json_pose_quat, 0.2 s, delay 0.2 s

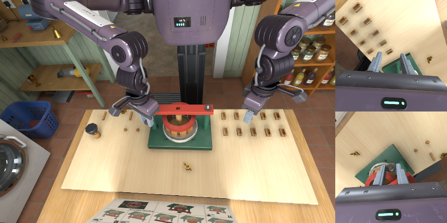R 474 -160 199, 1 0 -100, -56 -83 0, 25. L 455 198 208, 0 0 -100, 78 -62 0, 44. Base. Camera 832 -1 728, -60 -13 -79, -7 99 -11
{"right": {"position": [0.474, -0.160, 0.199], "rotation": [0.000, 0.956, -0.295, 0.005], "gripper": 0.025}, "left": {"position": [0.455, 0.198, 0.208], "rotation": [0.000, 0.901, 0.433, 0.000], "gripper": 0.044}, "base": [0.000, 0.000, 0.000]}

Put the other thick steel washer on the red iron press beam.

{"right": {"position": [0.406, -0.162, 0.223], "rotation": [0.003, 0.963, -0.268, -0.002], "gripper": 0.001}, "left": {"position": [0.471, 0.241, 0.193], "rotation": [0.001, 0.853, 0.522, -0.001]}}
